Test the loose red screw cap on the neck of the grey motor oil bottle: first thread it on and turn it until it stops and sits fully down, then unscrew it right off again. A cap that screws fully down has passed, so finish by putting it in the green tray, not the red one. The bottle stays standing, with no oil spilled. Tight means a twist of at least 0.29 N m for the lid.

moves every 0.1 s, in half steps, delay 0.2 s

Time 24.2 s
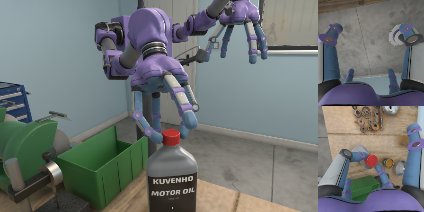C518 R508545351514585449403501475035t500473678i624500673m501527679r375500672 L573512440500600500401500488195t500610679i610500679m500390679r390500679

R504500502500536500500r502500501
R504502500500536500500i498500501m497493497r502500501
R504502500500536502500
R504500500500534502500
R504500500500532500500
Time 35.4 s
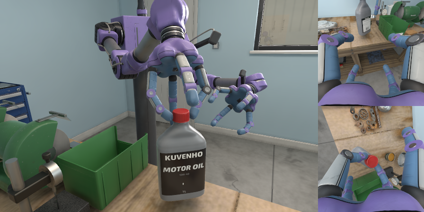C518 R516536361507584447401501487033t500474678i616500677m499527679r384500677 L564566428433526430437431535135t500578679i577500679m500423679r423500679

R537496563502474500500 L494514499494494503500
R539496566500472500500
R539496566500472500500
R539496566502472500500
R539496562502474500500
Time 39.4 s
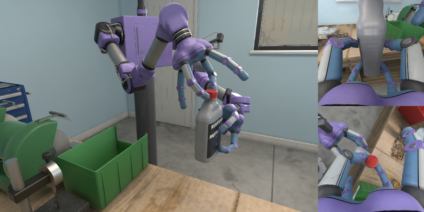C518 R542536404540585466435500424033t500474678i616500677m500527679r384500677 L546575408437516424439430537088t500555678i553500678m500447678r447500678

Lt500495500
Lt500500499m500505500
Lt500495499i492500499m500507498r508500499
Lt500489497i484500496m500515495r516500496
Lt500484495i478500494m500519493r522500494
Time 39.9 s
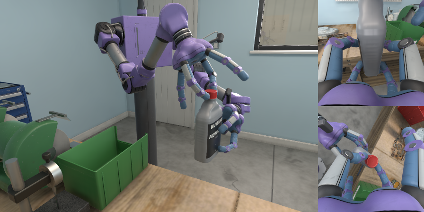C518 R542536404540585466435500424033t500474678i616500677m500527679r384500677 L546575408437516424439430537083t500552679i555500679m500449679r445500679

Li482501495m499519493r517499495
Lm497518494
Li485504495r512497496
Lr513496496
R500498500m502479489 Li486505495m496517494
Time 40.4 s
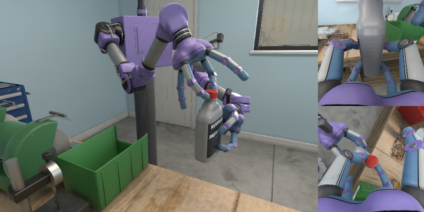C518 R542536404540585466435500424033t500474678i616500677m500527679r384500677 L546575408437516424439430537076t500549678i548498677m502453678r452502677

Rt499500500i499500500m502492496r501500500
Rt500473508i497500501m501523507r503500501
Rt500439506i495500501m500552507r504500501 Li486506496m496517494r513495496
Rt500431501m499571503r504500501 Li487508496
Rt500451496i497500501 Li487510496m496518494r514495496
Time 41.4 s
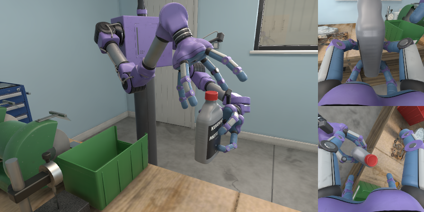C518 R542536404540585466435500424191t500394680i610500679m500604681r390500679 L546576408437516424438430537075t500548678i547496677m501453678r452502677

R504500500492468519500t500513500i489500500m500489500r512500500 Li487512496r514493496
R504500500487452528500t500507499i489500500m500489500r512500500
R502500498485440534500t500503500i489500500m500489500r512500500 Li487513496m494518494
R500498498486430536500t500503500i489500500m500489500r512500500
R500498498488422537500t500505500i489500500m500489500r512500500
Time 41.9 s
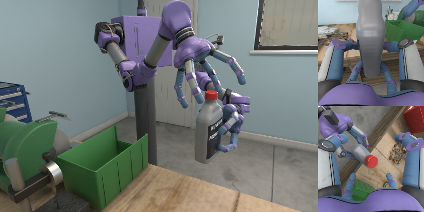C518 R542536404537588469454488412171t500406679i597500679m500596679r405500679 L546576408437516424438430537075t500548678i547497677m502453678r452501677

R500500498488420535500t500507500i489500500m500489500r512500500 Li486514495r514492496
R502500496489418533500t500508500i489500500m500489500r512500500
R502500498491418531500t500508500i489500500m500489500r512500500
R502498498491416529500t500508500i489500500m500489500r512500500
R502498498493416527500t500509500i489500500m500488500r512500500
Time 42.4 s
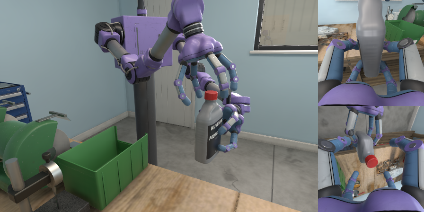C518 R542536404524595480529473408145t500414679i580500679m500579679r423500679 L546576408437516424438430537075t500548678i547497677m502453678r452501677

R502498498495416525500t500509500i488500500m500488500r512500500 Lt500489497m492518494r514491496
R502500500496414523500t500509500i488500500m500488500r512500500
R502500500498412520500t500511500i488500500m500488500r512500500
R502498500500412516500t500511500i487500500m500487500r512500500
R502498500499414514500t500512500i487500500m500487500r512500500
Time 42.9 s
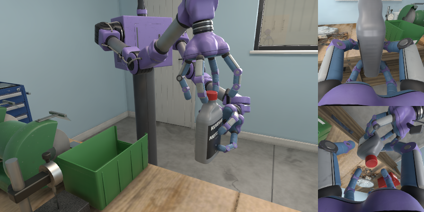C518 R542536403512599489591484461115t500428679i563500679m500562679r441500679 L546576408437516424438430537075t500548678i547497677m501453678r452501677

R502498500499414514500t500513500i487500500m500487500r512500500
R502500500499412512500t500513500i487500500m500488500r505500500
R502498498501412510500t500513500i494500500m500494500r505500500 Lm491518494r514490495
R500500498501412508500t500513500i494500500m500495500r504500500
R500498500501414506500t500503499i495500499m500495499r506500499
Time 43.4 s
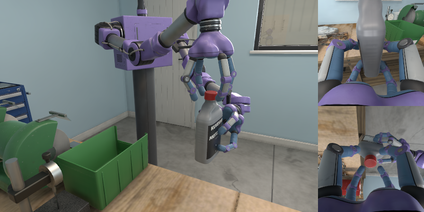C518 R542536404504600496591498540077t500447679i544500679m500544679r457500679 L546576408437516424438430537075t500548678i547497677m501453678r452501677

R500500500502416504500t500506497i487500496m500488496r513500496
R500500500502420502500t500504499i495500499m500496499r504500499
R500500500500428500500t500510498i491500497m500491497r508500497
R500498500498442500500t500513496i487500494m500487494r512500494
R500498500500456500500t500499501i506500501m500506501r494500502 Lm490518493r514489495
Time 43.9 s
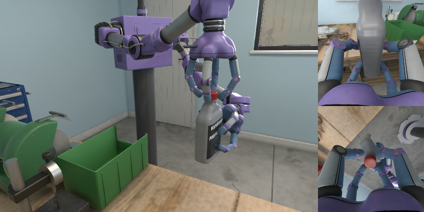C518 R542536403500600500535500594054t500460677i532500677m500533677r467500677 L546576408437516424438430537075t500548678i547497677m501453678r452501677

R500500500500476500500m500511504r490500504
Ri514500505m500514505r487501505
R500500502i506500502m500506502r495500502
R500500502500500500500m500501500r499500500 Lm489517494
hold
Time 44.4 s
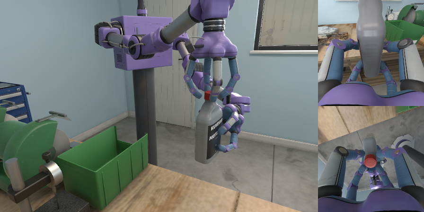C518 R542536403500600500502500600056t500462678i537500678m500538679r462500679 L546576408437516424438430537075t500548678i547497677m501453678r451500677

Ri499500500
hold
hold
hold
R498498500
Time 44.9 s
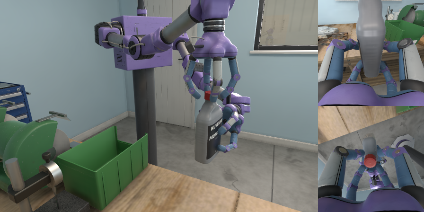C518 R542536403500600500502500600058t500461679i539500679m500539679r461500679 L546576408437516424438430537075t500548678i547497677m501453678r451500677

hold
hold
hold
R504502498t500504500i495500500m500495500r505500500
R505502493
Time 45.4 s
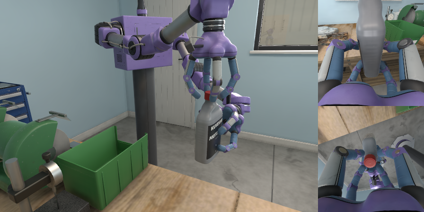C518 R542536403500600500502500600058t500461679i539500679m500539679r461500679 L546576408437516424438430537075t500548678i547497677m501453678r451500677

Rt500504500i494500500m500495500r505500500
Rt500504500i494500500m500495500r505500500 Li487514495m488517494r515488495
Rt500504500i494500500m500495500r505500500
R502500500t500504500i494500500m500495500r505500500
Rt500504501i494500500m500495500r505500500
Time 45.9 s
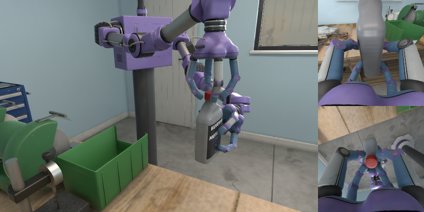C518 R543537402500600500502500600048t500466679i532500679m500533679r467500679 L546576408437516424438430537075t500548678i547497677m501453678r451500677

Rt500504500i499500499m500495500r505500500
Rt500505500m500500499r505500500
Rt500506500i500500499m500500499r501500500
Rt500501500i498500499m500498499r502500499
Rt500504497i489500496m500488496r510500495
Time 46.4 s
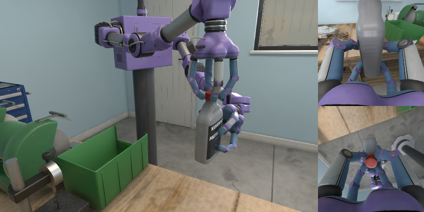C518 R543537402500600500502500600037t500472679i529500679m500529680r473500680 L546576408437516424439430537075t500548678i547497677m500453678r451500677

Rt500510494i481500491m500479491r518500491
Rt500514492i476500488m500475488r523500488
Rt500510495i484501492m500483492r516501492
hold
hold
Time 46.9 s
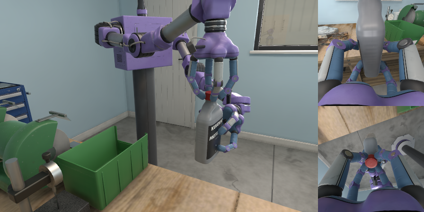C518 R543537402500600500502500600033t500474678i527500679m500527679r474499679 L546576408437516424439430537075t500548678i547497677m500453678r451500677

R500498500500542500500
R500498500500582500500
R500500500500596500500i483501492m499483492r517501492
R500500500500596500500t500512494i480501490m499480490r520501490
R500500502500596500500t500514493i478501488m499477488r522501488
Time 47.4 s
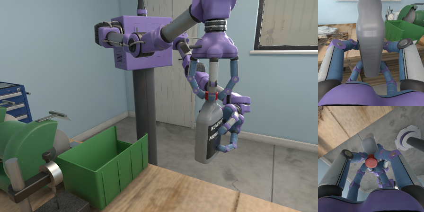C518 R543537402500600500531500595034t500474678i527500679m501527679r474500679 L546576408437516424439430537075t500548678i547497677m500453678r451500677

R500498502500598500500
R500500500500598500500
R500500500500596500500
R500500500500596500500
R500498500500598500500
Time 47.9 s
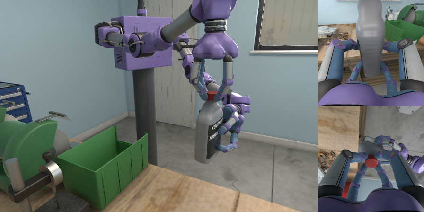C518 R543537402500600500594500534033t500474678i527500678m501527679r475500679 L546576408437516424439430537075t500548678i547497677m500453678r451500677

R500498500500598500500
R500498500500596498500
R500498500500596498500
R500500500500598500500
R500500500500598500500
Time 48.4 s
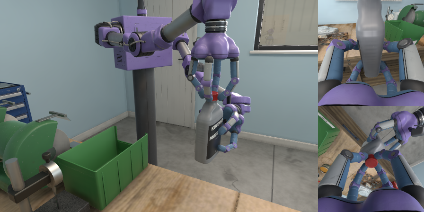C518 R543537402500600500585500448033t500474678i527500678m501527679r475500679 L546576408437516424439430536075t500548678i547497677m500453678r451501677

R500498500500596498500
R500498500498588498500m498477488
R500498500498566500500
R500498500500544500500
R500498500500534498500
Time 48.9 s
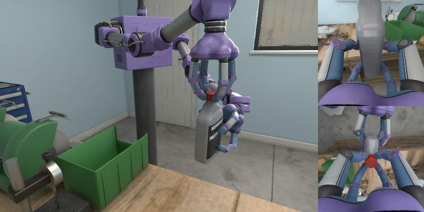C518 R543537402500600500514500401033t500475678i527500678m500527679r475500678 L546576408437516424439430536075t500548678i547497677m500453678r451501677

R500500500498532498500
R502500500498532500500
R502498500500532500500
R500498500500532500500
R500498498498532500500
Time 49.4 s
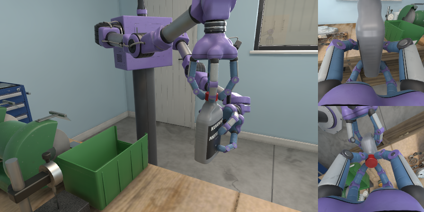C518 R543537403500600500478500402033t500475678i527499678m501527679r475500678 L546576408436516424439430536075t500548678i547497677m500453678r451500677

R500498498498534498500i478503488m495477488r521499489
R500498500498532498500
R500500500500522500500i477505488m493477488r520498490
R502500500500516500500
R500498500500496500500 L500500500500500500500
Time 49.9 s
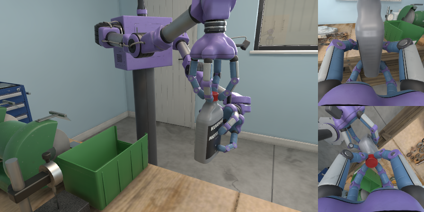C518 R543537403500600500451500413033t500475678i528498679m503527679r476502678 L546576408436516425439430537075t500547678i547496677m500453678r451500677

Ri477506488m492477488r520496490
hold
hold
R500498500
R500498500498504500500
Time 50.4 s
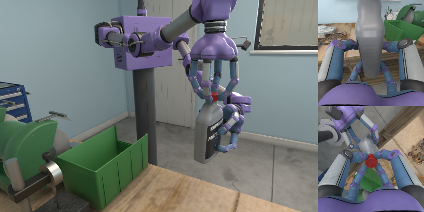C518 R543537403500600501451501413033t500475678i528499679m502527679r475501678 L546576408435517426440429537075t500547678i547497677m500453678r451500677

R500498500498510500500
R500498500500512498500
Rt501513493i477506488m492476487r520496490
hold
R502498500498502500500
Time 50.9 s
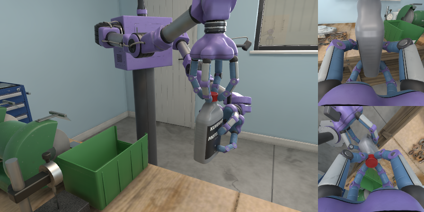C518 R543537403500600501447501415033t500475678i528499679m502528679r475501678 L546576408435517426440429537075t500547678i547496677m500453678r451500677

Rt501513493i477507487
hold
R500498500500496500500
R500498500500478500500
R500496500500464500500 Lt501490497i486515495m489519493
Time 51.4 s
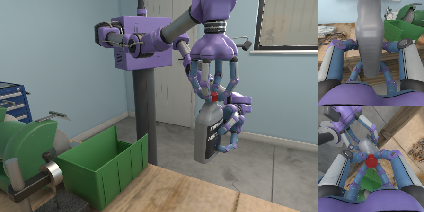C518 R543537403500600500447500415033t500475678i528499679m502528679r475501678 L546576408435517426440429537075t500547678i547496677m500452678r451500677

R500496500498456498500
R500498500498454498500
R500498500500450500500t501513493i480501489m500476487r522501488
R500498500500440500500t501512494i481498490m503476487r523504488
R500496500500424498500t501512494i483496491m507476487r523507488
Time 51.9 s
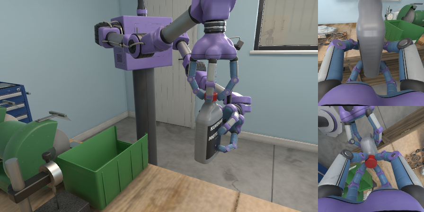C518 R543537403500600500478500403033t500475678i525505678m494527679r473496679 L546576408436517425439430537075t500548678i547497677m501453678r451500677

R500496500500410498500t501512494i484493491m511477487r523511488
R500496500500404500500i484492491m512477487r524512488
R502496500498402500500 L500496502
R502496500500402498500i479497489m502477487
R500498500500404500500
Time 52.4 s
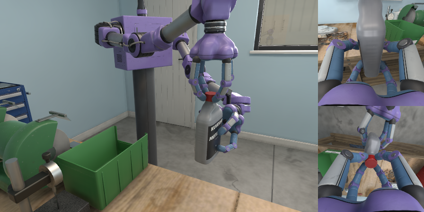C518 R543537403500600501548501412033t500475678i527502678m497527679r474498679 L546576408436517425439430536075t500548678i547497677m501453678r451500678

R500498500500404500500r521505489
R500498502500404500500
R500498502500404500500
R500498500498404500500
R500498500498404500500
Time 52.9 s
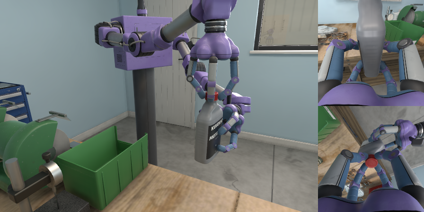C518 R543537403500600501598501483033t500475678i527501678m500527679r475499679 L546576408436516425439429536075t500548678i547497677m501453678r451500678

R500498500500404500500
R500498500500404500500
R500498500500404500500
R500498502500404500500
R500498502500404500500
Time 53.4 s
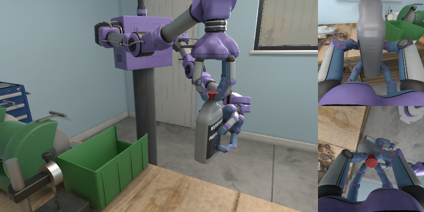C518 R543537402499600500575500566033t500475678i527501678m500527679r475499679 L546576408436516425439430537075t500548678i547497677m501453678r451500678

R500498500498404498500i478498488r521507488
R500498500498406498500
R500498500500406500500
R500498500500404500500
R500496500500404500500
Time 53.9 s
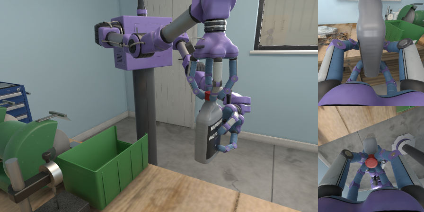C518 R543537403500600500496500600033t500475678i527501678m500527679r475499679 L546576408436516425439430537075t500548678i547497677m501453678r451500678

R500496500498404500500
R500496500498404500500
R500498500500404500500
R500498500500410500500
R500498500500444500500
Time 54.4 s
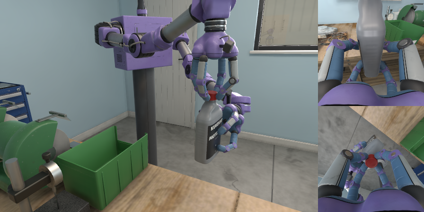C518 R543536403500600500420500559033t500475678i528500679m500527679r475500678 L546576408436517425439430537075t500548678i547497677m501453678r451500678

R500500502500480500500
hold
Rt501508496i484498493m499483492r513506494
Rt501508496
R500498500t501508496i483498492
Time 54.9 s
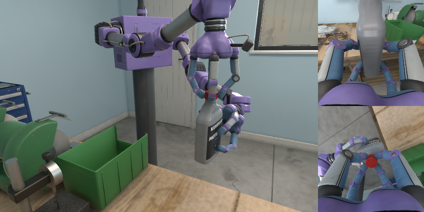C518 R543536403500600500402500520033t500475678i528500679m501527679r475500678 L546576408436517425439430536075t500548678i547497677m501453678r451500678

R500494500
R498490500
R498490500
R500494500
Rt501509496i482499491m497482491
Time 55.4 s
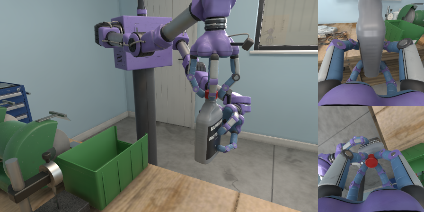C518 R543535403500600500402500521033t500474678i528499679m501527679r475501679 L546576408436517425439430536075t500548678i547497677m501453678r451500678

hold
hold
R500496502t501507496i485499493m498485492r512505494
R500488500t501506497i487499494m497486493r510505495
R498478500500502500500t501505498m497487494r509504496
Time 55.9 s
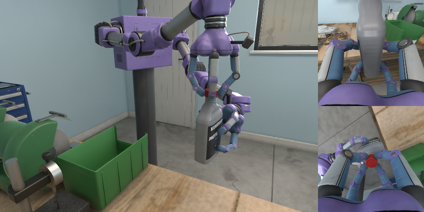C518 R543534402500600500402500521033t500474678i528500679m501527679r475501679 L546576408436517425439430536075t500548678i547497677m501453678r451500678

R494472497500510498500t501505498i488499495m497488495r508504496
R478468486500538496500t501505498i489499495
R461470474501568494500t501505498m498489495
R452478467503586492500t501505498i488500495m498487495
R448488467503590492500t501506497i487500494m498486494r509504496
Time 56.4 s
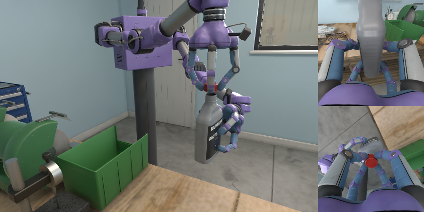C518 R541529401501600499405501533034t500474678i528500679m500528679r474500679 L546576408436517425439430536075t500548678i547497677m501453678r451500678

R445498470501592492500t501506497i486499494m498485493r511504495
R443508470501592494500t501507497
R441518472503592494500t501506497
R439526474504592496500t501506497m498486493
R437530476504592496500t501506497
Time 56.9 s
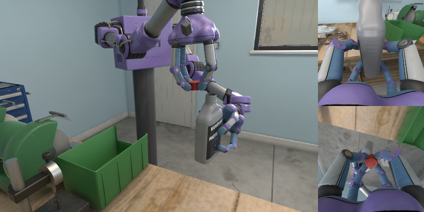C518 R527526392508600497460506592034t500474678i528500679m500528679r474500679 L546576408436517425439430536075t500548678i547497677m501453678r451500678

R437534478504592496500
R436536481506592495500
R434536485505592493500
R434536487504592496500
R432538489506590495500
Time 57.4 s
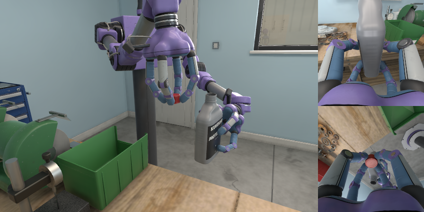C518 R511535386509599494544502590034t500474678i528500679m500528679r474500679 L546576408436517425439430536075t500548678i547497677m501453678r451500678

R433536491506592495500
R429536491506592495500
R429536495506592497500
R429538495506592497500
R429538497506592497500
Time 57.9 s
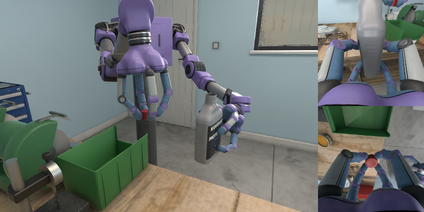C518 R492545382507599491597496525034t500474678i528500679m500528679r474500679 L546576408436517425439430536075t500548678i547497677m501453678r451500678

R428536500506590497500
R430538503506590497500
R432538503506590497500 Li487514495r515489495
R438538504506584499500
R446534506506576501500
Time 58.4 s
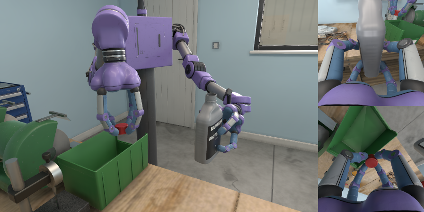C518 R473555382502600492582494444034t500474678i528500679m500528679r474500679 L546576408436517425439430536075t500548678i547497677m501453678r451500678

R458528506506560501500
R468520505504544500500
R482510502502524500500
hold
R500500500500502500500t501505498i488499495m498488495r508504497
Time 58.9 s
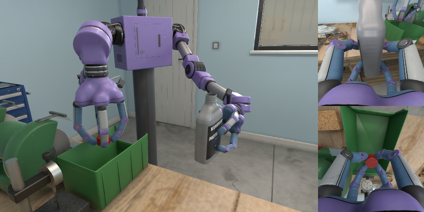C518 R460563383498600497533498406034t500474678i528500679m500528679r474500679 L546576408436517425439430536075t500548678i547497677m501453678r451500678

Rt501504498i490499495m499490495r507503497
Rt501504498
R502502500t501504498i489499495m499489495
R502516500t501504498r507504497
R502534498
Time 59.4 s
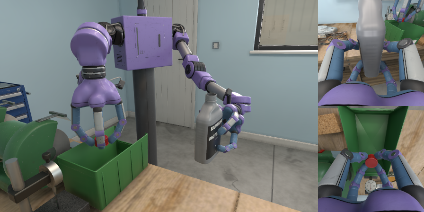C518 R459564383498600497529498404034t500474678i528500679m500528679r474500679 L546576408436517425439430536075t500548678i547497677m501453678r451500678

R500550498
R500562498
R500570500
R498572500
R498564500t501505498i488499495m499488495r509504496
